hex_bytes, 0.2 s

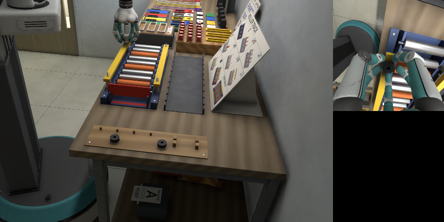R -156 531 1356, 0 100 -1, 68 -1 -73, 37, tips 0 -27 146, 25 -8 147, 15 21 147, -15 21 147, -25 -8 147. Base. Camera 1425, 3 56 83, 100 -6 0

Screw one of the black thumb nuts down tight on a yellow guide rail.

8008008007FB80530BC41800800800800800800800800800800800800800800800800800800
